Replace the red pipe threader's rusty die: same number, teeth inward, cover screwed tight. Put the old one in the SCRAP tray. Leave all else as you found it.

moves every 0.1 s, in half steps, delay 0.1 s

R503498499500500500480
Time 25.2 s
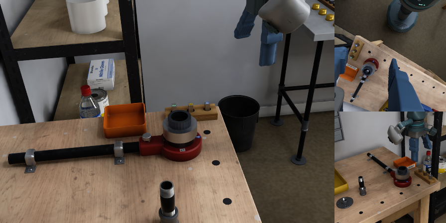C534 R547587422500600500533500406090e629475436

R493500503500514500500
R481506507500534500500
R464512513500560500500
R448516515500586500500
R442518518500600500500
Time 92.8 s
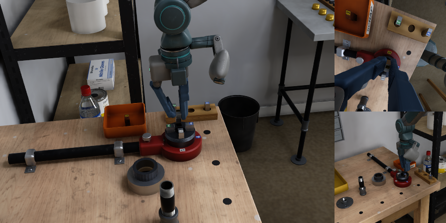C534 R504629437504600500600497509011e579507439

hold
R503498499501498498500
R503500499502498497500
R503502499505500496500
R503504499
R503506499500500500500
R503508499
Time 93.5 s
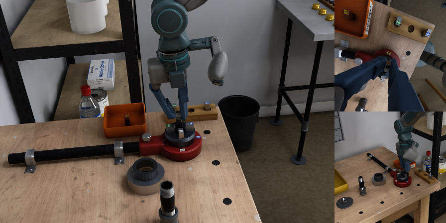C534 R504630438506600502599494509011e578509439

R503508499
R503508499
R503508499
R503508499
R503506499
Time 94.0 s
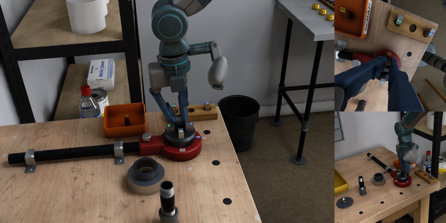C534 R504633438506600501599494509011e577510439

hold
hold
R503496499
hold
hold
hold
R503498499500500500510
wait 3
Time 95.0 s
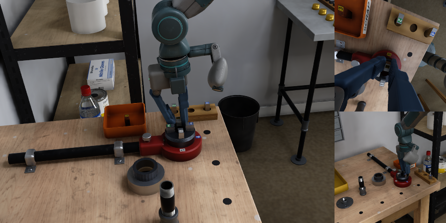C534 R504634438506600501599494509020e576511439

R503488499
R506466499
R499448486499494502540
R485446456500480504540
R468458422500466504535
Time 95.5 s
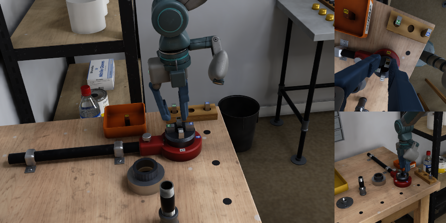C534 R504628437506600501599494511035e579508439

R457480398500456504500
R454496392498452503500
R458506399497454505500
R468514422497464505500
R486524458496482502500
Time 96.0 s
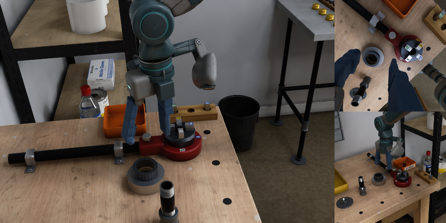C534 R493624412501600501588498548070e575514426

R497526489
hold
R503502502
hold
hold
